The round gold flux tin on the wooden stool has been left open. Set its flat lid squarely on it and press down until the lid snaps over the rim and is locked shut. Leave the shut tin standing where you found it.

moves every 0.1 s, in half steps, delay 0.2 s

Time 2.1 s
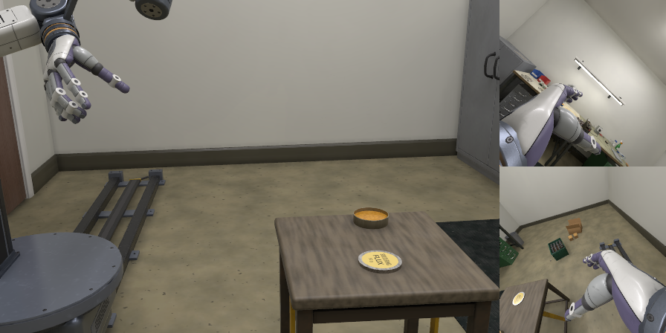C517 R436535466573566481467510406096t515488623i521606624m504606625r487607622l472604602e339521462 L495429550566492425431533436096t515512623i521394624m504394625r487393622l472396602e431493632

hold
Rm500498500
Ri498500500m500481499r500489501l500498501
Ri496500500m500456485r500458494l502476507
Ri495500500m502444462r502436467l506446496
Rm502457456r503448447l507438468
Ri498500500m502481468r502475456l504461454
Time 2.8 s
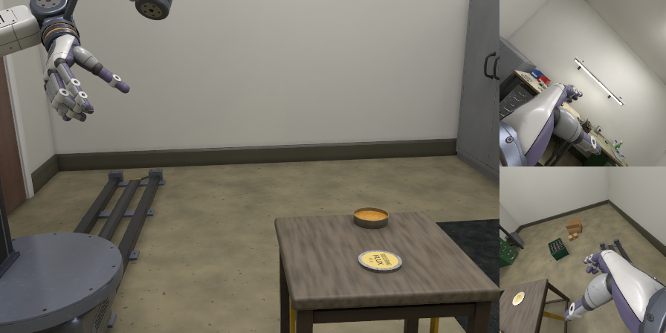C517 R436535465573566481467510406092t515488623i519606624m504585623r487592623l472598605e339521462 L495429550566492425431533436096t515512623i521394624m504394625r487393622l472396602e431493632

Rl502488462
Rm500499494
Rm500500495r500501495l501500494
R500504500l500500498 L500502500
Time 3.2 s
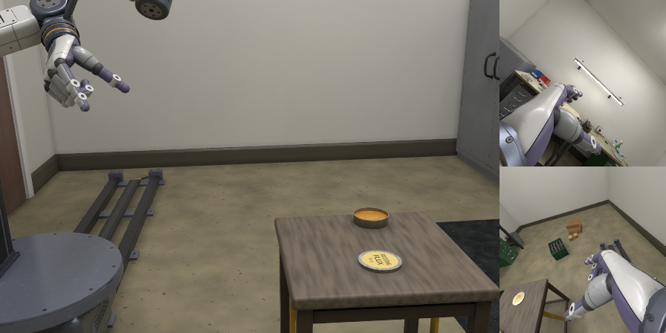C517 R436535466573566481467510406071t515488623i516605624m506544579r490539571l478539565e339521462 L495429550566492425431533436096t515512623i521394624m504394625r487393622l472396602e431493632

R500510500e500510500 L500510500e500510500
R500522500e500524500 L500522500e500522500
R500532500e500536500 L500534500e502534499
R500542500e500542500 L500542500e500542500
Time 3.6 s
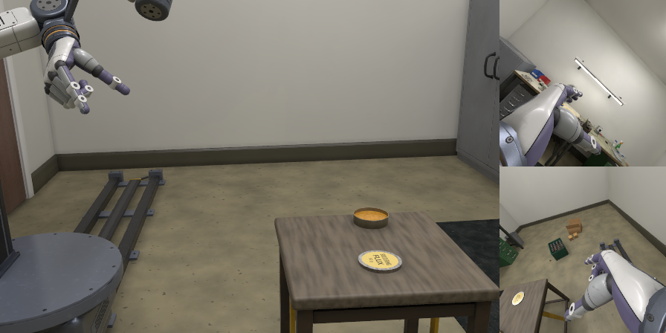C517 R436536466573566481467510406072t515488623i516605624m506544574r490540567l479539560e339521462 L495430550566492425431533436096t515512623i521394624m504394625r487393622l472396602e431494632

R500550500e499544498 L500550500e496550501
R500554500e497544499 L500554500e494552502
R500552500e497542499 L500552500e496550501
R500546500e500542500 L500548500e497546499
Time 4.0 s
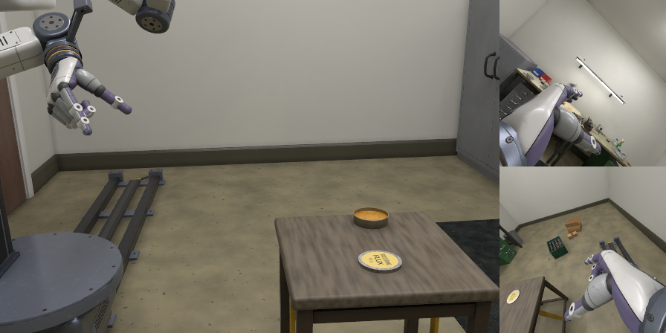C517 R436546466573566481467510406072t515488623i516605624m506544574r490540567l478539560e339529462 L495440550566492425431533436096t515512623i521394624m504394625r487393622l472396602e431502632

R500542500e500544500 L500542500e500542500
R500540500e500544500 L500540500e502542499
R500544500e500544500 L500544500e500544500
R500542500e500544500 L500542500e500542500
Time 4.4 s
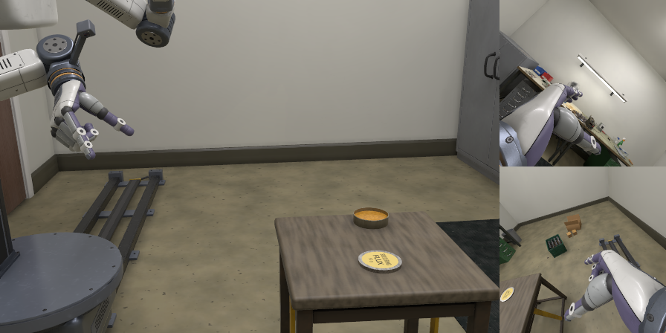C517 R436556466573566481467510406072t515488623i516605624m506544574r490540567l478539560e338538462 L495450550566492425431533436096t515512623i521394624m504394625r487393622l472396602e430512633

R500544500e500544500 L500542500e500542500
R500544500e500544500 L500544500e500544500
R500542500e500544500 L500542500e500542500
R500542500e500544500 L500542500e500542500
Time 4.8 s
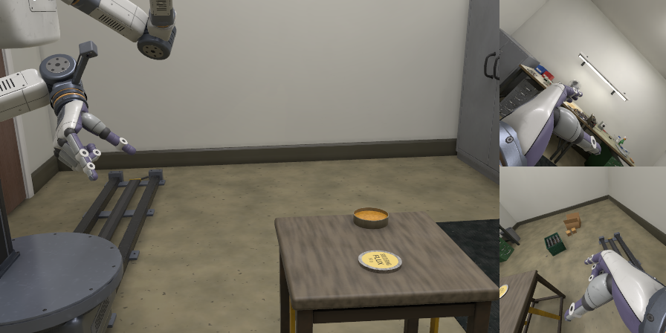C517 R436565466573566481467510406072t515488623i516605624m506544574r490540567l478539560e338547462 L495459550566492425431533436096t515512623i521394624m504394625r487393622l472396602e430521633

R500542500e500544500 L500542500e500542500
R500542500e500544500 L500542500e500542500
R500542500e500544500 L500542500e500542500
R500544500e500544500 L500544500e500544500
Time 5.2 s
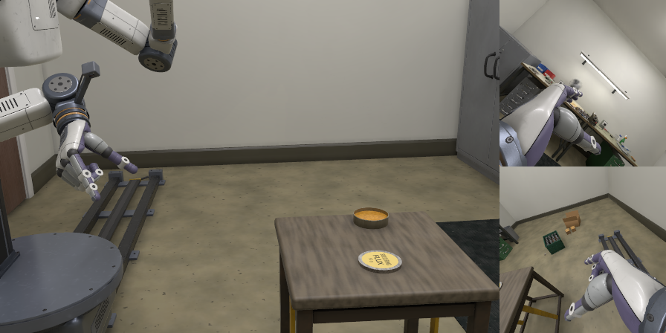C517 R436574466573566481467510406072t515488623i516605624m506544574r490540567l478539560e338556462 L495467550566492425431533436096t515512623i521394624m504394625r487393622l472396602e430530633

R500544500e500544500 L500544500e500544500
R500544500e500544500 L500544500e500544500
R500536500e501544502 L500538500e504540499
R500528500e503544501 L500528500e509532499
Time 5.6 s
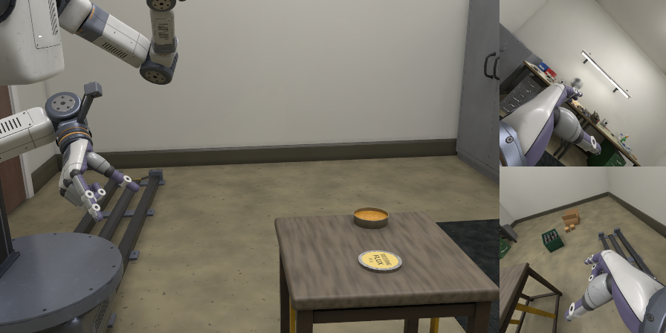C517 R436583466573566481467510406072t515488623i516605624m506544574r490540567l478539560e339565462 L495477550566492425431533436096t515512623i521394624m504394625r487393622l472396602e430539633

R500518500e503530501 L500516500e507520500
hold
L500502500
hold
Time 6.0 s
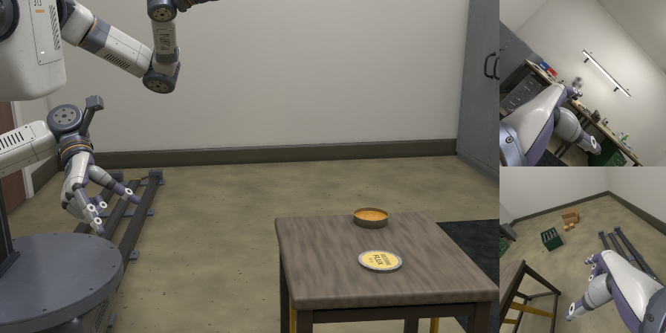C517 R436588465573566481467510406072t515488623i516605624m506544574r490540567l478539560e339573462 L495481550566492425431533436096t515512623i521394624m504394625r487393622l472396602e431546632

hold
hold
R523496495500498500500t500502501i500498501
R550492489498494501500t500505501i499496501
R579488482498490501500i499496501
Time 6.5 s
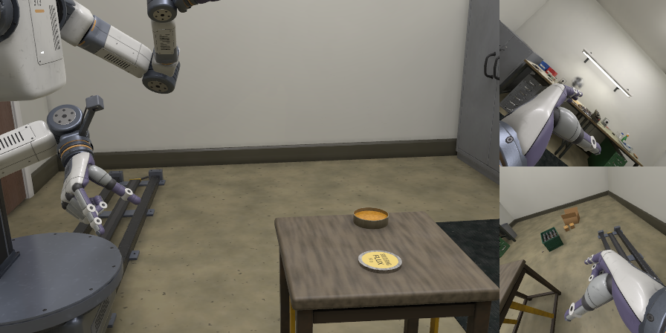C517 R436588465573566481467510406072t515488623i516605624m506544574r490540567l478539560e339573462 L495482550566492425431533436096t515512623i521394624m504394625r487393622l472396602e431546632

R597484477498488504500t500507501i500494501e583530503
R608482475498486504500t500506502i500494502r500500499e588530514
R606484476498486504500t500515503i501484503m500500497r500500497l501500498e589524512
R606486476497486502500t500501501i500497501m501500500r500500499l501500500e593516497
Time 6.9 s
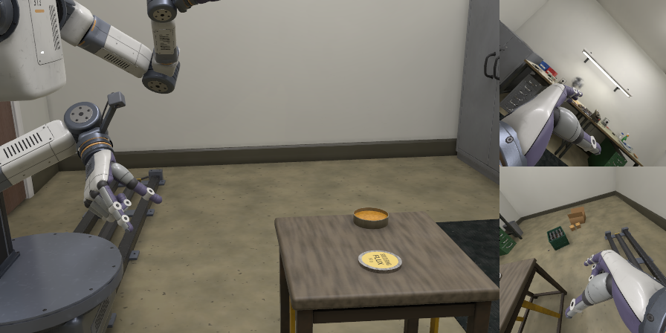C517 R451585462573566485473508404064t515493624i515600625m506544574r490540567l478539560e352578462 L495482549566492425431533436096t515512623i521394624m504394625r487393622l472396602e431546632

R608486475498488501500t500509501i500487501m500500498r500500498l500500498e596506486
R608488475498488501500t500520501i501478499m500500497r500500497l500500498
R607488474498486504500t501529500i502470498
R606492476498486504500t500489497i500516497m500500502r500500502l500500502
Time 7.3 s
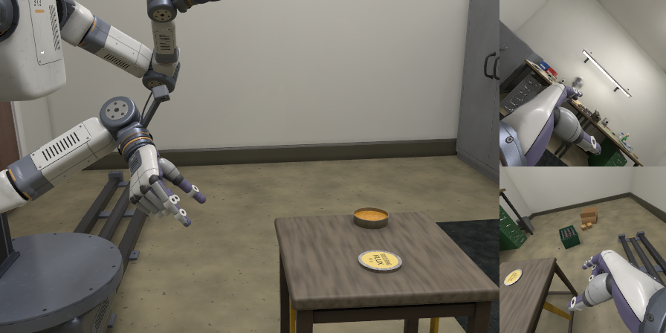C517 R473582457573568491482506402051t515501626i515590627m506544573r490540565l479539559e371582462 L495482550566492425431533436096t515512623i521394624m504394625r487393622l472396602e431546632

R606492476497486502500t500489497i499516498m500499503r500500502l500500502
R609494477497486502500t499475497i498527498r500500502
R606498476498486501500m500500502r500500501l501500501
R608502475499488503500t500491499e579482511
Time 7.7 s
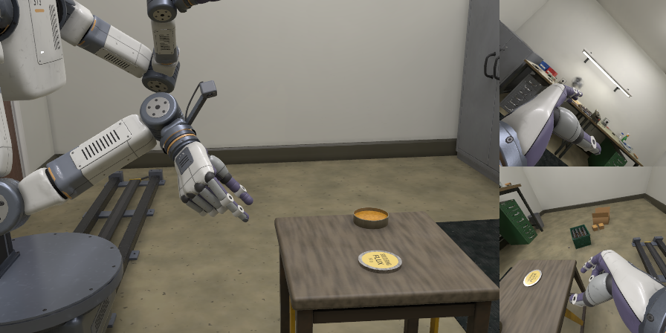C517 R495580452572569496491504400041t515508626i516586627m506543573r490540565l478539559e390580459 L495482550566492425431533436096t515512623i521394624m504394625r487393622l472396602e431546632

R608506475498488504500i500503500r500500501e577482531
R607512481497486502500e575480535
R607520481497486502500e574470519
R602532481497486502500e571464514
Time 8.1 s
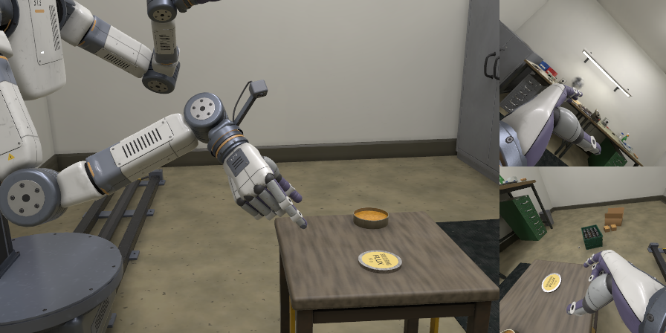C517 R515580448571571502499503400058t515497624i515597625m506543574r490540566l479539560e406576461 L495482549566492425431533436096t515512623i521394624m504394625r487393622l472396602e431546632

R598540482497488502500e570462519
R582552490498488501500e557466518
R559554495498490501500
R535550499498492501500
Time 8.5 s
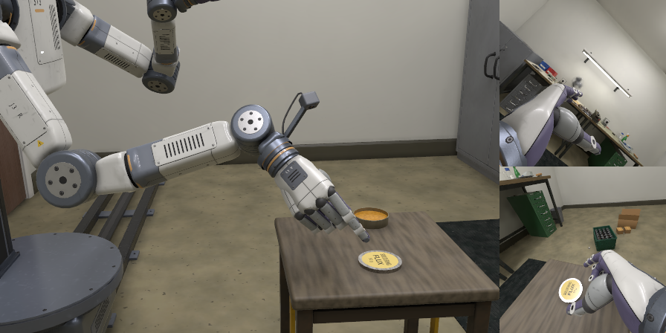C517 R539586443569572507510501400059t515496624i515598625m506543575r490540566l479539560e422569465 L495482549566492425431533436096t515512623i521394624m504394625r487393622l472396602e431546632

R519538500
R506522501498498501500
R501510502
hold
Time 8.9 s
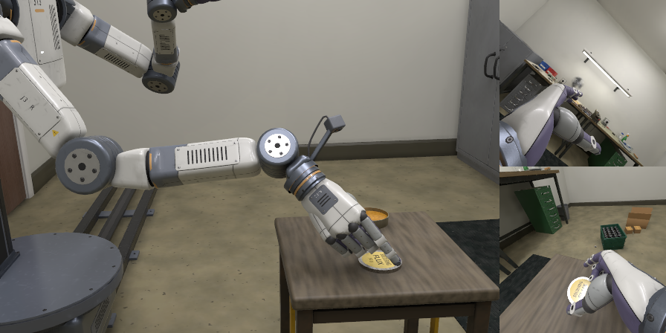C517 R548595443568573511515500401059t515496624i515598625m506543575r490540566l479539560e428564466 L495482549566492425431533436096t515512623i521394624m504394625r487393622l472396602e431546632

hold
R500500500
R500502500
R498504501
R497508502
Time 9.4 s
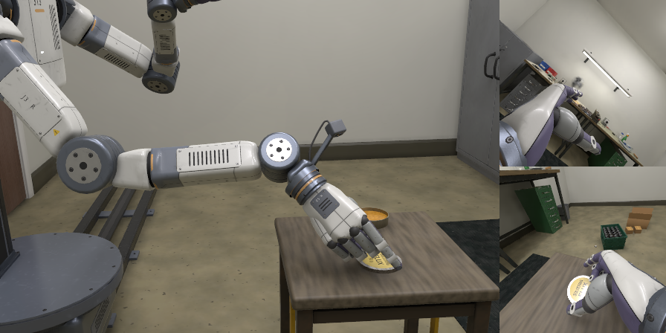C517 R548596443567573511516500401059t515496624i515598625m506543575r490540566l479539560e428564466 L495482550566492425431533436096t515512623i521394624m504394625r487393622l472396602e431546632

R498508504
R498510504
R498512501
R499512498
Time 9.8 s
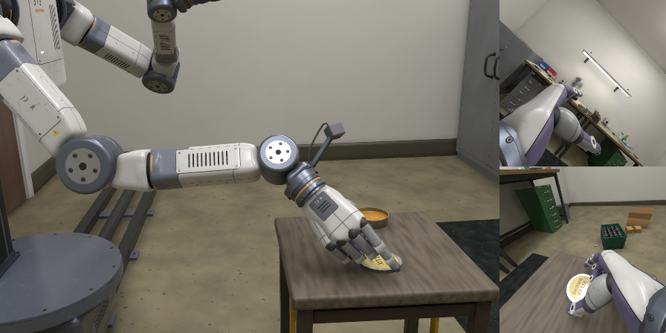C517 R548598443567573511516500401059t515496624i515598625m506543575r490540566l479539560e428565466 L495482550566492425431533436096t515512623i521394624m504394625r487393622l472396602e431546632

R500512500
R500512500
R500512500
R500512500
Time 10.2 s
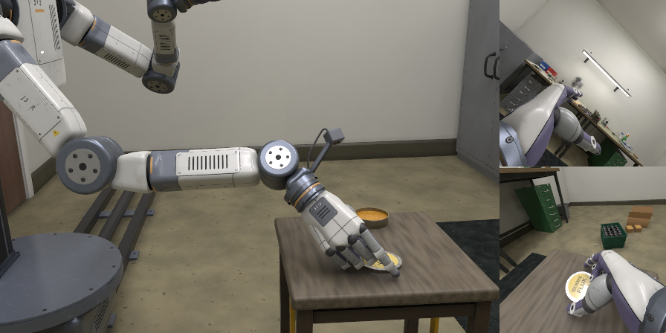C517 R548600443567573511516500401059t515496624i515598625m506543575r490540566l479539560e428565466 L495482550566492425431533436096t515512623i521394624m504394625r487393622l472396602e431546632

R500500500
hold
Rt498501500
hold
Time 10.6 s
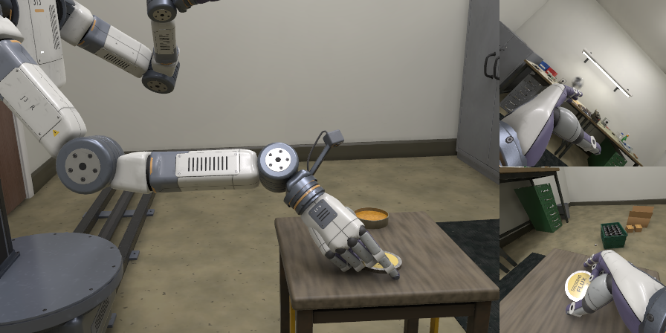C517 R548601443567573511516500401059t516496624i515598625m506543575r490540566l479539560e428565466 L495482550566492425431533436096t515512623i521394624m504394625r487393622l472396602e431546632

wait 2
Rt499504500i500497500
Rt499506500i500495500
Ri500495500
Rt499506500i500495500
Rt499506500i500495500
Rt499506500i500495500
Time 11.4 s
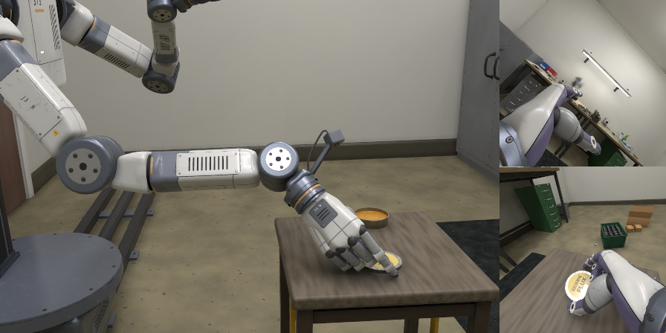C517 R548601443567573511516500401053t516500624i515593625m506543575r490540566l479539560e428565467 L495482550566492425431533436096t515512623i521394624m504394625r487393622l472396602e431546632

Rt499506500i500495500
Rt499506500i500495500
Rt499506500i500495500
Ri500495500m500500499
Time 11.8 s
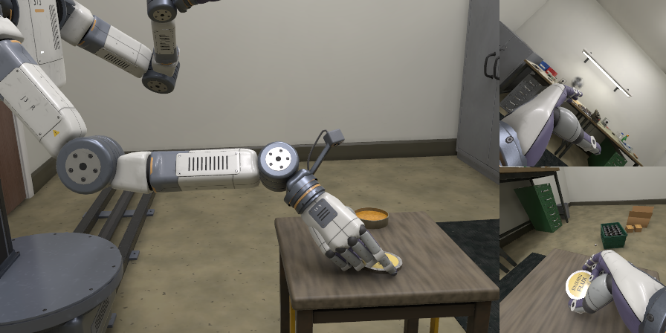C517 R548601443567573511516500401045t516505624i515588625m506543575r490540566l479539560e428565466 L495482550566492425431533436096t515512623i521394624m504394625r487393622l472396602e431546632

Rt500513500i501487500m500500497r500500498l500500498
Rt500522498i501479498r500500497l500500497
Rt500523498i501478498m500500497l501500497
Rt500519498i501482498m500500497r500500497l501500497
R500508500501500502500t499518497i501482497m500500497r500500497
Rt499519497i501481497m500500497l500500498
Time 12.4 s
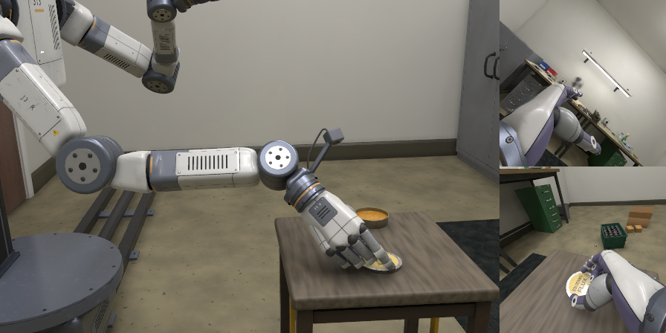C517 R548600443568573511516500401032t517514624i516579625m506543572r490540564l479539558e428565466 L495482550566492425431533436096t515512623i521394624m504394625r487393622l472396602e431546632

Rt499520496i501480496m500500497r500500497l500500498
Rt500521496m500500497l500500498
hold
Rm500500497r500501498l500501498
R499504503
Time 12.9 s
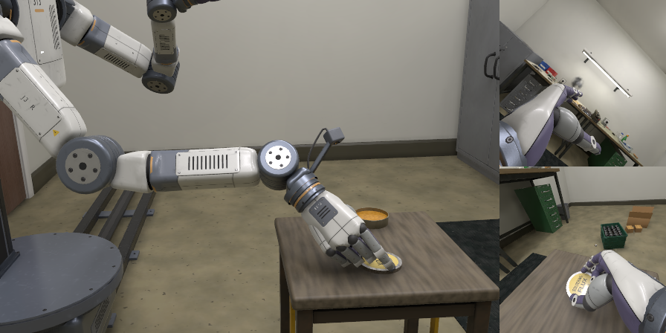C517 R548600443568573511516500401032t517514624i516579625m506543567r490540559l479539554e428565466 L495482550566492425431533436096t515512623i521394624m504394625r487393622l472396602e431546632

R499492503503500501500
R502476506m500501498r500501499l500501499
R506458517504500499500
R510452534506500501500
R514460555508500502500m500501500r499501499l500501499
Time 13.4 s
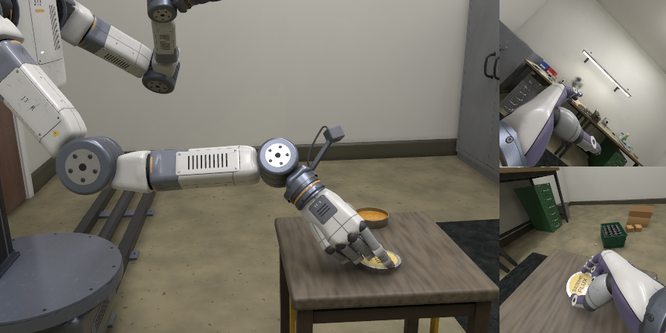C517 R548598444567573511516501401032t516514624i515579625m506544564r490541557l478540552e428565466 L495482549566492425431533436096t515512623i521394624m504394625r487393622l472396602e431546632

R518470572508500502500
R517484582508500502500
R517494585506500501500
R515504586507498500500
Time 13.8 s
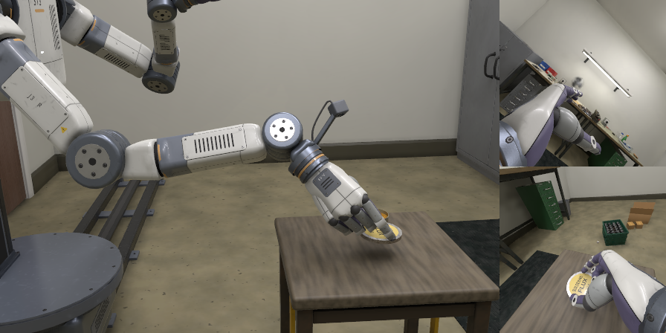C517 R550590454567573515516506401032t516514624i515579625m506545563r490542556l478542551e431563472 L495482549566492425431533436096t515512623i521394624m504394625r487393622l472396602e431546632

R513508582508498502500
R508512571
R504514557506500501500
R500514540
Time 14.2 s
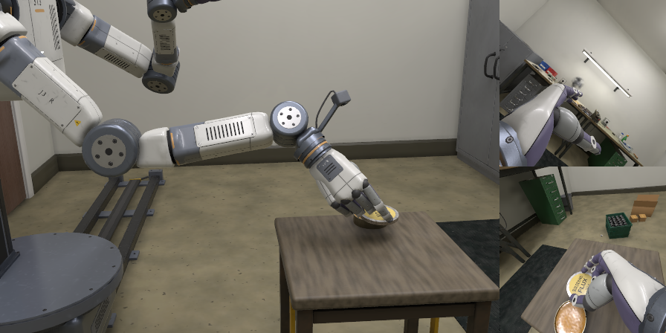C517 R553590471566573519516511402033t516514624i515579625m506545563r490542556l478542551e435561481 L495482550566492425431533436096t515512623i521394624m504394625r487393622l472396602e431546632

R499510524503500501500
R499506510
hold
hold
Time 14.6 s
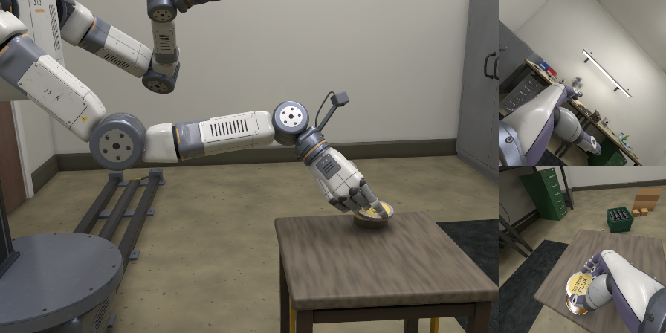C517 R554592481566572521516514402033t516514624i515579625m506545563r490542556l478542551e435560486 L495482550566492425431533436096t515512623i521394624m504394625r487393622l472396602e431546632

R500504507501500497500
R499510513499502496500e497502499
R496512517e498502497
R497508514497500499500e499500496
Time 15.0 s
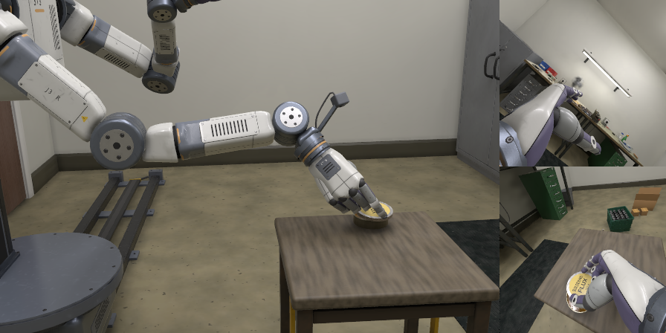C517 R554593481566572521516514402033t516514624i515579625m506545563r490542556l478542551e435560486 L495482550566492425431533436096t515512623i521394624m504394625r487393622l472396602e431546632

R499504513
R498502511
R499500510497500499500
R498502508494500499500
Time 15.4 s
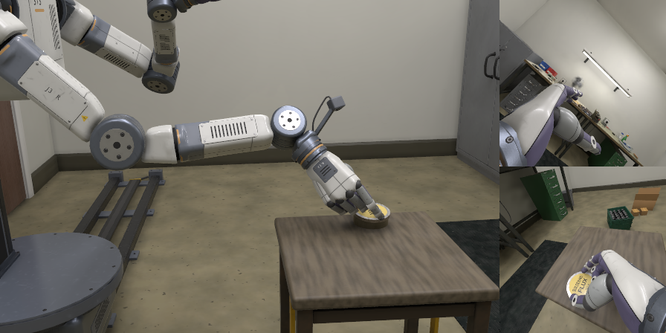C517 R553595484567572520516513402033t516514624i515579625m506545563r490542556l478542551e435560486 L495482550566492425431533436096t515512623i521394624m504394625r487393622l472396602e431546632

R500502507492500498500
R500504507492500498500e501500494
R499502506494500499500
R498502504494500499500
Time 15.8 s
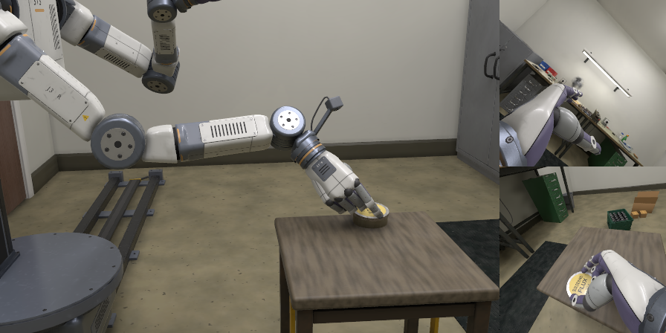C517 R553595486567572518516509402032t516514624i515579625m506545563r490542556l478542551e435560487 L495482550566492425431533436096t515512623i521394624m504394625r487393622l472396602e431546632

R498504504494500499500
R499506506494500499500
R501508504493500500500
R501510504493500500500
